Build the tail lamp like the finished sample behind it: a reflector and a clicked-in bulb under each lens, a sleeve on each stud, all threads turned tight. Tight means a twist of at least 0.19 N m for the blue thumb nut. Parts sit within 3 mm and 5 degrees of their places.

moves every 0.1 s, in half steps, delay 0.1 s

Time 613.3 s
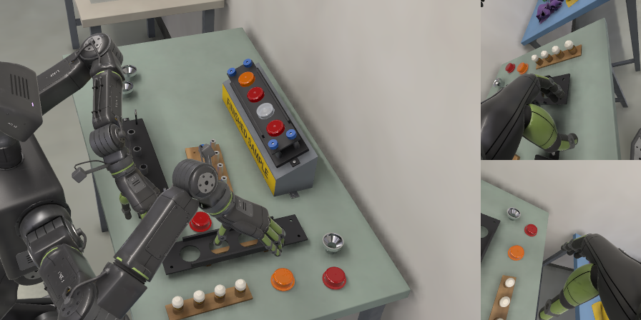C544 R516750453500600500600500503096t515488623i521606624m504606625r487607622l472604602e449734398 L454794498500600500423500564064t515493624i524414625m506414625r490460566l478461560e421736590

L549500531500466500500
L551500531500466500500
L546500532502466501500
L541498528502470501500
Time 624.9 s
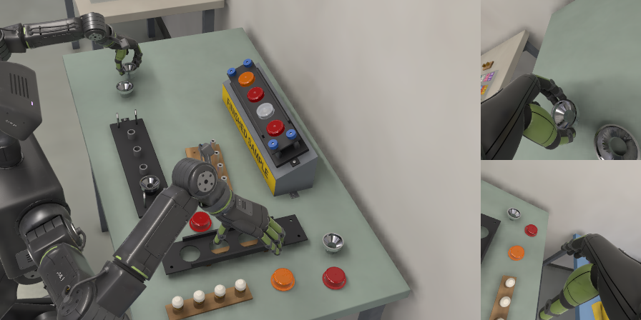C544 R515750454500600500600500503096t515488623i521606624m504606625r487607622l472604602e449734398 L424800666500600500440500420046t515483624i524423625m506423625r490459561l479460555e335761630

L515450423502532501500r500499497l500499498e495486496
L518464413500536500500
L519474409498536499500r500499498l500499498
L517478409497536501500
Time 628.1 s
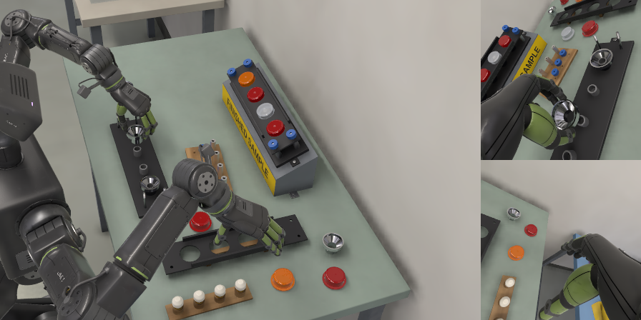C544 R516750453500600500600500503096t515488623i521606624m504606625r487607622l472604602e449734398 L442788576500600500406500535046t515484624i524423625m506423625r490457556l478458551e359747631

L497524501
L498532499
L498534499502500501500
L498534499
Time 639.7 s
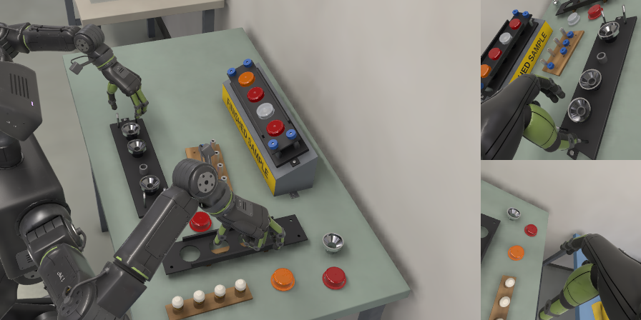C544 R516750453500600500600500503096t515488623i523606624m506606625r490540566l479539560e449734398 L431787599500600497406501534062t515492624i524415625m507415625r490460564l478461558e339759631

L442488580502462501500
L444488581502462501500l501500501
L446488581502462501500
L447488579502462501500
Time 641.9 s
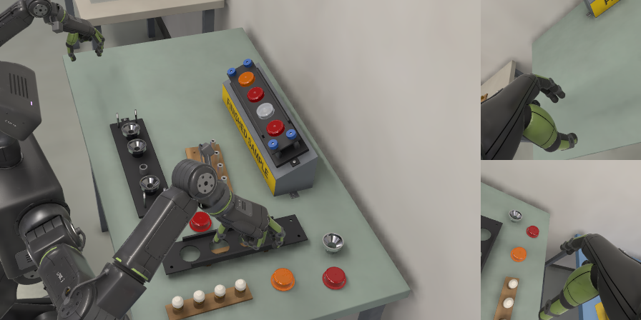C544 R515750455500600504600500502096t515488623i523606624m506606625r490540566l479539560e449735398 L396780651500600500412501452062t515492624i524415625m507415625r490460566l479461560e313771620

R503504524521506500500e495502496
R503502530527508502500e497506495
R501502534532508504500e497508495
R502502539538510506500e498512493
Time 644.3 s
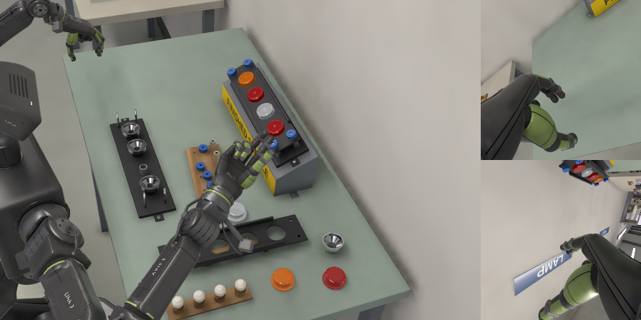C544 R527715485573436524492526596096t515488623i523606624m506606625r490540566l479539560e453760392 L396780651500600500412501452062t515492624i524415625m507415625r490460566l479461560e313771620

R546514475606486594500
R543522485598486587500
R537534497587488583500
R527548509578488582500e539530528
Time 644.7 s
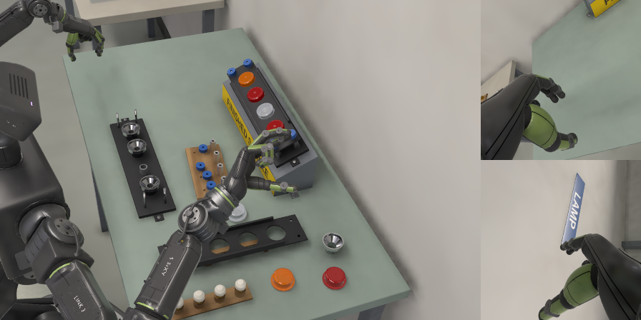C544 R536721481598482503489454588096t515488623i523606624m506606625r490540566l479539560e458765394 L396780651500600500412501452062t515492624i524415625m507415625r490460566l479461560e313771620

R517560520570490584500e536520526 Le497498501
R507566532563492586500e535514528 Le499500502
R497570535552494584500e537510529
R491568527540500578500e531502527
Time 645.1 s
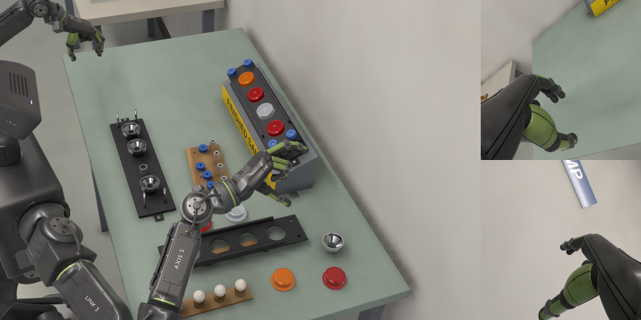C544 R539736487590540516526420554096t515488623i523606624m506606625r490540566l479539560e466770400 L396779651500600500412501452062t515492624i524415625m507415625r490460566l479461560e313771620

R488556511523508564500e523494520
R487542500512512552500e516484516 Le497496501
R485534493507512544500e511480512 Le497498501
R482530492503512541500e510480509 Le499500502
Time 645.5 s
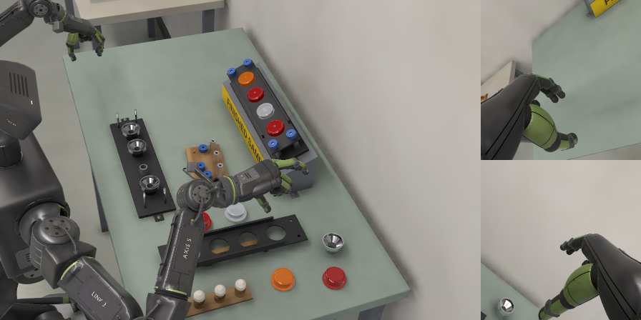C544 R535749489565573521563433538096t515488623i523606624m506606625r490540566l479539560e471769405 L396780651500600500412501452062t515492624i524415625m507415625r490460566l479461560e313771620

R478528491500512540500e509480511
R475526488498512537500e506480508
R473522487497512535500e504480506
R471518486496512532500e504480506
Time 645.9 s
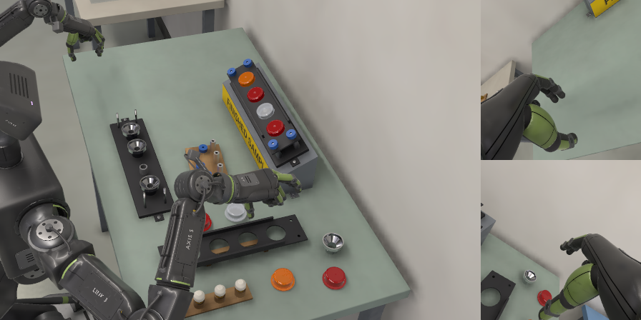C544 R529757486540590516585457531096t515488623i523606624m506606625r490540566l479539560e473763407 L396780651500600500412500452062t515492624i524415625m507415625r490460566l479461560e313771620

R469516486495510530500e504478508
R470514484493510527500e503482505
R470510484494510525500e501480504
R472506482493510523500e499480502
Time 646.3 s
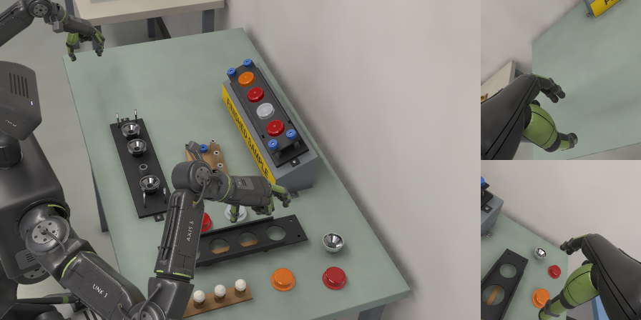C544 R522760483524597510593474526096t515488623i523606624m506606625r490540566l479539560e473760408 L396780651500600500412500452062t515492624i524415625m507415625r490460566l479461560e313771620

R472504482494508519500e497482501
R474504483494508517500e497484501
R478502484493508516500e499484502
R479500487493506515500e501486504
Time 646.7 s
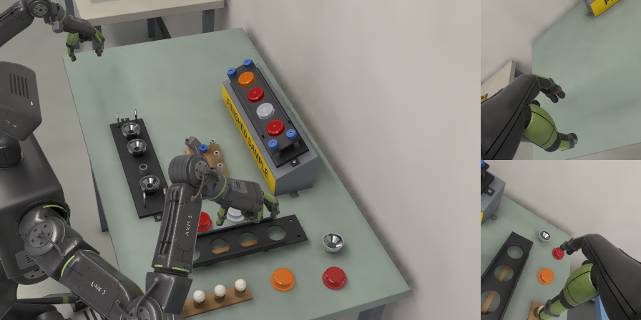C544 R515762480510599505597489520096t515488623i523606624m506606625r490540566l479539560e473756408 L396780651500600500412501452062t515492624i524415625m507415625r490460566l479461560e313771620

R483500488494504511500e499490502
R487500489497504510500e496490499
R488498492498504508500e498492499
R492500493
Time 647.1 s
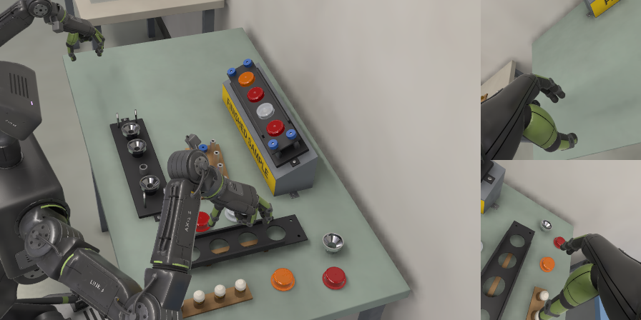C544 R511762477502600501599498517096t515488623i523606624m506606625r490540566l479539560e472754408 L396780651500600500412501452062t515492624i524415625m507415625r490460566l479461560e313771620

R495500496497502503500
hold
R500498500500500500500
hold
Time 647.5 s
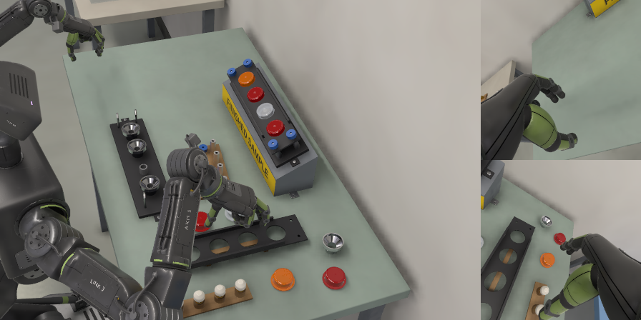C544 R510762477500600500599500516096t515488623i523606624m506606625r490540566l479539560e473753409 L396780651500600500412500452062t515492624i524415625m507415625r490460566l479461560e313771620

hold
hold
R503500499
R503502497
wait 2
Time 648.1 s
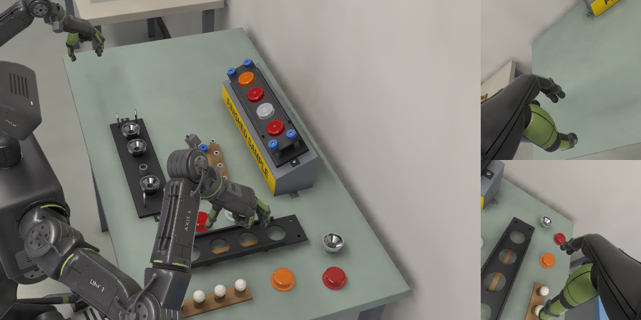C544 R510762476500600500599500516096t515488623i523606624m506606625r490540566l479539560e472753408 L396780651500600500412501452062t515492624i524415625m507415625r490460566l479461560e313771620

hold
R517506506t500509501i500488501m500491500
R534516511t500512501i500485501m500488500
R556526520t500514501i500487500m500488500
R574536526t500511500i501496500m500488500
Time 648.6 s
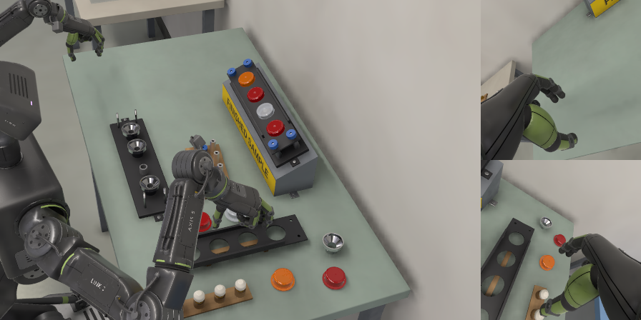C544 R514764477500600500599500516086t515496624i523594626m506598625r490540566l479539560e473754409 L396780651500600500412501452062t515492624i524415625m507415625r490460566l479461560e313771620

R583542529500502500500t500505500i501496500m500495500
R589542531t500504500m500495500
R589544531t500509500i499495500m500497500r500500499l500500499e526498538
R589544531t500501500i500499500m501500500r499500500
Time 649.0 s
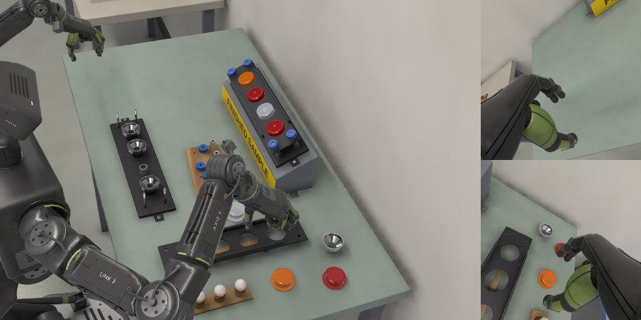C544 R531772484499600500599501515068t515506624i524587625m506588625r490540566l479539560e479755416 L396780651500600500412501452062t515492624i524415625m507415625r490460566l479461560e313771620

R589542531t500499500m501499500r500500501
R589542531i500501500r500500501
R589544531501502498500m500499500
R589544531l500500501
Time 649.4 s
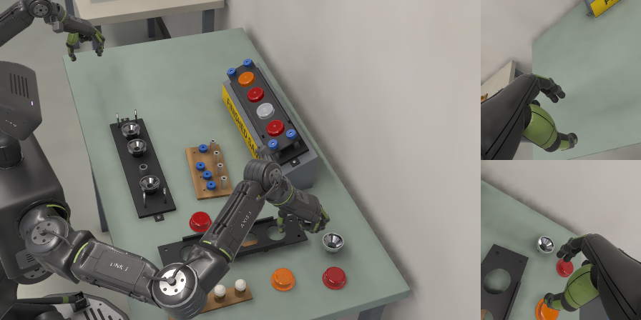C544 R550781490499600500599501515064t515508624i524586625m507587625r490540566l478539559e485755426 L396780651500600500412501452062t515492624i524415625m507415625r490460566l479461560e313771620

R583540529
R575536527e522506568
R556526520501502498500e515500557
R536514512
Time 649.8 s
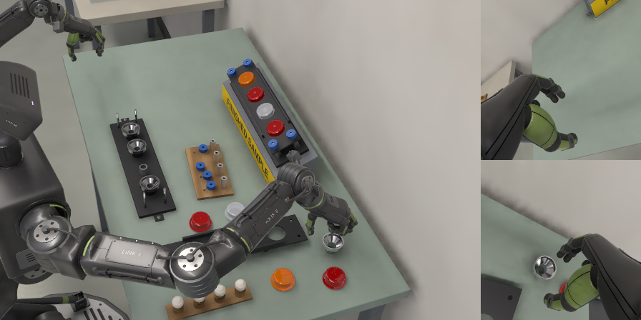C544 R569791497499600500599501514064t515507624i524586625m507586625r490540567l478539560e491757441 L396780651500600500412500452062t515492624i524415625m507415625r490460566l479461560e313771620

R518504504
R504500499
hold
hold
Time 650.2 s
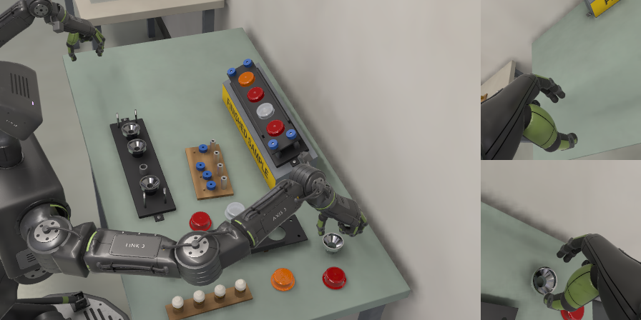C544 R574793499500600500599500513064t515507624i524586625m507586625r490540567l478539560e492757446 L396780651500600500412500452062t515492624i524415625m507415625r490460566l479461560e313771620

hold
hold
R498496499
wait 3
R497508497
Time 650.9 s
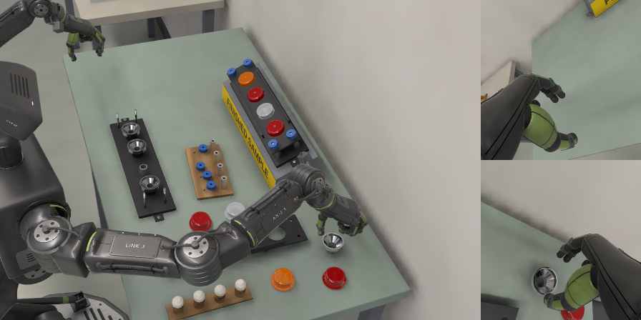C544 R574793499500600500599500513064t515507624i524586625m507586625r490540567l478539560e492757446 L396780651500600500412500452062t515492624i524415625m507415625r490460566l479461560e313771620

R494522498
R492534498
R495536496
R497530497
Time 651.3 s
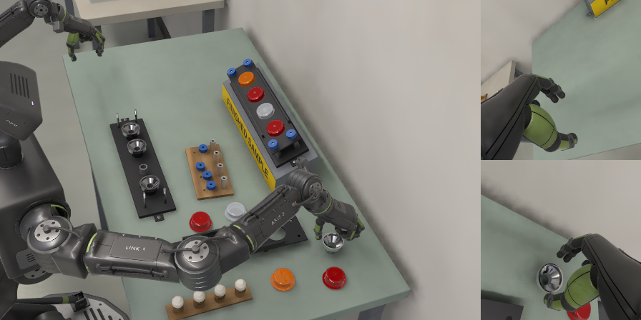C544 R573798499500600500599500513064t515507624i524586625m507586625r490540567l478539560e492759445 L396780651500600500412500452062t515492624i524415625m507415625r490460566l479461560e313771620

R499522497t500505500i500494500m500494500
R499512497t500512500i500488500m500488500
R499504497i500488500m500488500
Rt500501500i500499500m500499500r500500499
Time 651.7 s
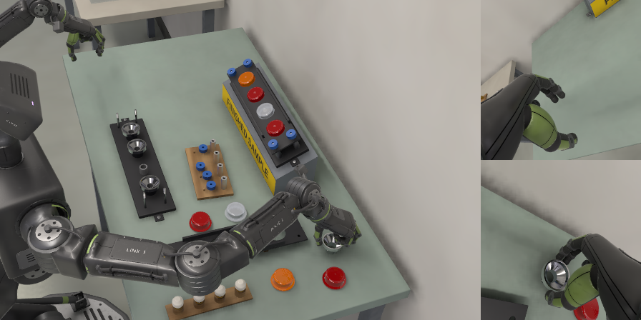C544 R573803499500600500599500513049t515514625i524578626m507578626r490540567l478539560e492762444 L396780651500600500412500452062t515492624i524415625m507415625r490460566l479461560e313771620

R498498499t501507499i500499500m500499499r500500498l501500498
Rt501514498i499496499m499496498r500500497
Rt501516498i499492499m499493498r500500497l501500497
R498496499t501517497i499489498m500490498r500500497
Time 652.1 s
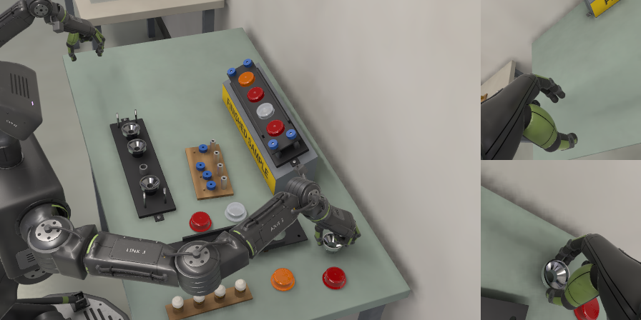C544 R573803499500600500599500513047t515516624i524578625m506578625r490540564l479539558e492762444 L396780651500600500412500452062t515492624i524415625m507415625r490460566l479461560e313771620

R491480501500498500500r500500497l501500497
R479462508500496500500t501517497r500500497
R453458521500490500500r500500497l500500498
R427462531500482500500r500500497l500500498
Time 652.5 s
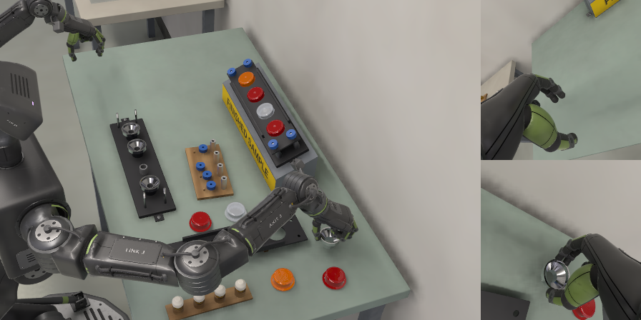C544 R569798501500600500599500516046t515516624i524577625m506576625r490540561l479539555e492761443 L396780651500600500412500452062t515492624i524415625m507415625r490460566l479461560e313771620

R414468537500480500500e488482467
R409474540500480500500r500501498l500501498
R407482541500478500500
R407488541499478502500
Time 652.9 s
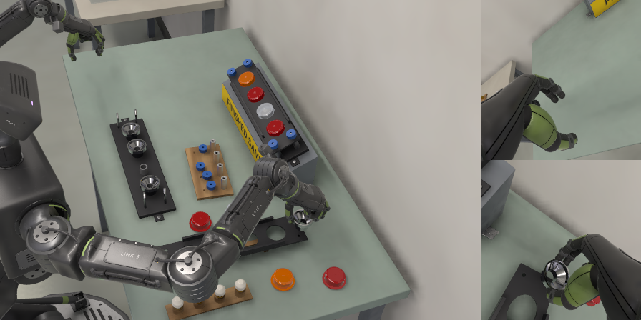C544 R551792509501600500595499530046t515516624i524577625m507576625r490540558l479540552e490757437 L396780651500600500412500452062t515492624i524415625m507415625r490460566l479461560e313771620

R406492543499478502500r500501499l500501499
R406494543501478503500
R406494543501478503500
R407496541499478502500r499501499l500501499e501490504
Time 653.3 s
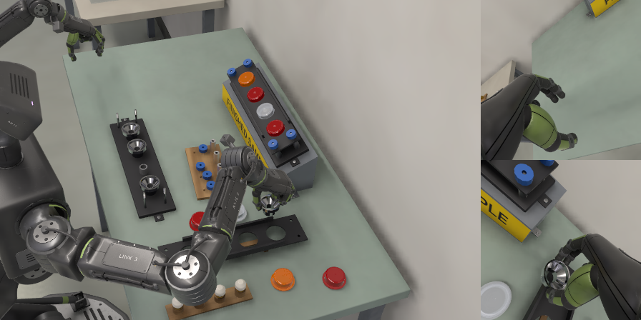C544 R528791520500600500588500547046t515516624i524577625m507576625r490541557l478541551e489757435 L396780651500600500412500452062t515492624i524415625m507415625r490460566l479461560e313771620

R409494542500478500500e501486509
R409494542502478501500
R406494543501478503500
R406494543499478502500
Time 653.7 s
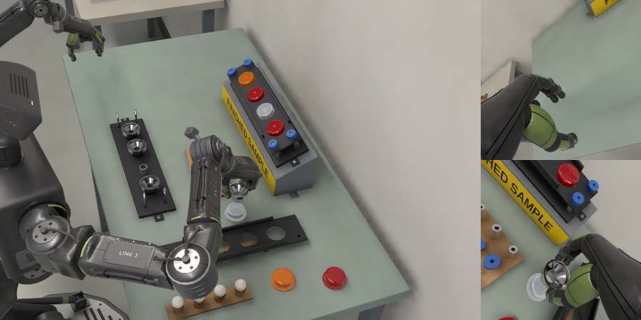C544 R510790528501600500580500560046t515516624i524577625m507576625r490542556l478542551e489755437 L396780651500600500412500452062t515492624i524415625m507415625r490460566l479461560e313771620

R409494542500478500500
R409494542500478500500e506482540
R407494541502478501500e504480546
R407494541501478503500e504482552
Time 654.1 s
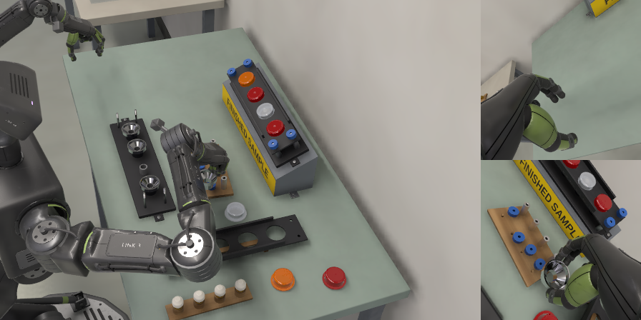C544 R490789538501600500569500572046t515516624i524577625m507576625r490542556l478542551e491752445 L396780652500600500412500452062t515492624i524415625m507415625r490460566l479461560e313771620

R407494541499478502500e504484560
R407494541500478500500e500480565
R409496542502478501500
R409494542502480501500
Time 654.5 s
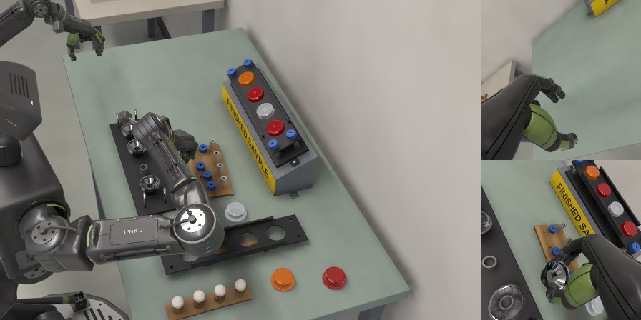C544 R470788548501600500557500582046t515516624i524577625m507576625r490542556l478542551e491748457 L396780652500600500412500452062t515492624i524415625m507415625r490460566l479461560e313771620

R414494539500480500500
R421494535500482500500
R441496525501486503500
R462496515501490503500
